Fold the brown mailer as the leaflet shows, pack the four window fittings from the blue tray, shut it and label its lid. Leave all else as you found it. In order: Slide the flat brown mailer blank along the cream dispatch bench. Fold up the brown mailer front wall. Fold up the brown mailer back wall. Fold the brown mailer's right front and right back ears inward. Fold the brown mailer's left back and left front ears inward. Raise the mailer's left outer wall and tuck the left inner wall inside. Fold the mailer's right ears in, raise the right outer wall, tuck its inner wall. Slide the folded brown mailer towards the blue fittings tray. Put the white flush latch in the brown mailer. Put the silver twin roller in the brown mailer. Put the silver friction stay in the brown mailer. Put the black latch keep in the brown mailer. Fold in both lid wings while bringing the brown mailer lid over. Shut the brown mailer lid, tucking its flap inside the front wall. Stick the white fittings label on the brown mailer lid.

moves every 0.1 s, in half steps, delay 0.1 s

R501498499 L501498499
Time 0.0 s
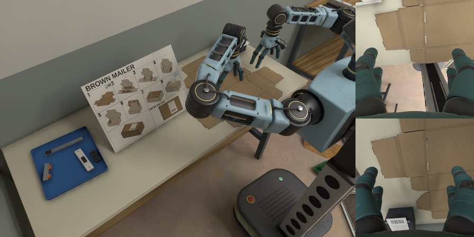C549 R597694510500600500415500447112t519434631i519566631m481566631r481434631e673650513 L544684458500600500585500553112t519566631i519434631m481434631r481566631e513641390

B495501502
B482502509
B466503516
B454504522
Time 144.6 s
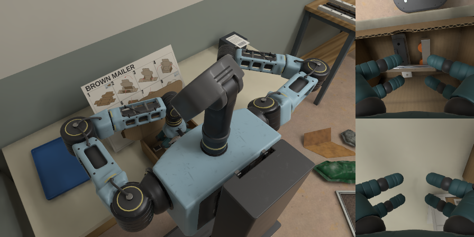C549 R538703452500600500421500439029t519478609i519523609m481523609r481477609e611654430 L487712401501600504411503455031t519524609i519476609m481476609r481523608e418653361

L427460450506542500500
L426462449507542499500
L429462449507542499500
L430464450506540500500
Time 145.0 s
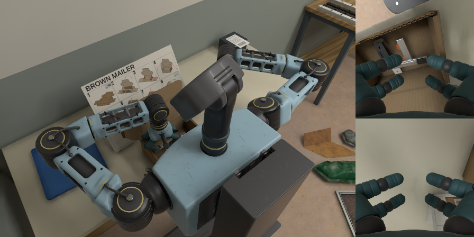C549 R538703452500600500420500439029t519478609i519523609m481523609r481477609e611653430 L475705394503600508403505477032t519524609i519476609m481476609r481524609e407650347

L433466453506538500500
L439468458504534502500
L459478470503524500500
L478488482
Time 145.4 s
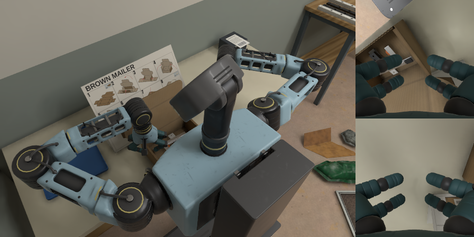C549 R538703452500600500420500439029t519478609i519523609m481523609r481477609e611653430 L465700387505599511400506498032t519524609i519476609m481476609r481524609e401649333

hold
hold
hold
hold
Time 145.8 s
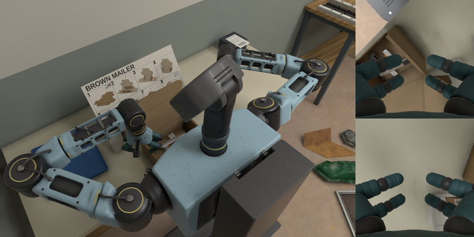C549 R538703452500600500420500439029t519478609i519523609m481523609r481477609e611653430 L463699386506599510400506502032t519524609i519476609m481476609r481524609e400649332

R500494497 L500496497
R500482497e499486501 L500484497e500480500
R500466497e499468501 L499466499e500462500
R500448497e499452501 L499448499e500446500
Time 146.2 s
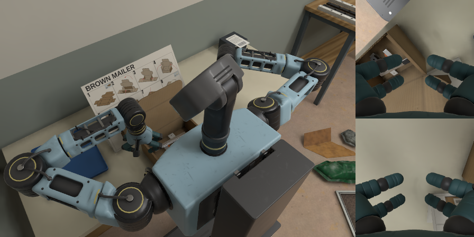C549 R538700452500600500420500439029t519478609i519523609m481523609r481477609e611652430 L463696386506599510400505502032t519524609i519476609m481476609r481524609e400647332

R500434497e499444501 L500434497e500440500
R500432497e499442501 L500434497e500440500
R500432497e497442503 L500434497e500440500
R500440497e499444501 L500440497e500442500
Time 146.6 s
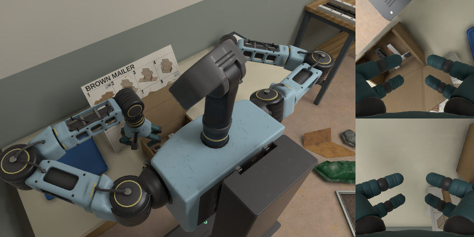C549 R538690451500600500421500439029t519478609i519523609m481523609r481477609e611642430 L463686386506599510400506502032t519524609i519476609m481476609r481524609e400637332

R500444497e499444501 L500444497e500444500
R500448497e499444501 L500448497e500446500
R500456497e500444500 L500456497e500450500
R500470497 L500472497
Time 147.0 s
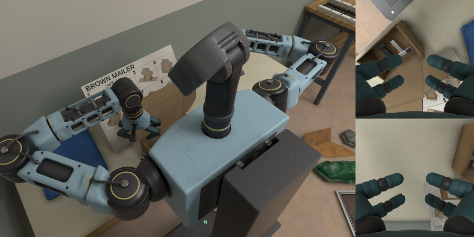C549 R538680451500600500420500439029t519478609i519523609m481523609r481477609e611633430 L463676385506599510400506502032t519524609i519476609m481476609r481524609e400628332

hold
hold
hold
hold
B495498500
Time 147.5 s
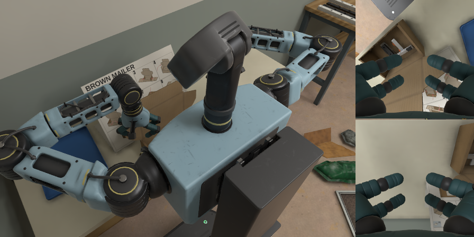C549 R538680452500600500420500439029t519478609i519523609m481523609r481477609e611631430 L463676386506599510400506502032t519524609i519476609m481476609r481524609e400626332

B483495500
B469491499
R509496492 B457488499
B448485499
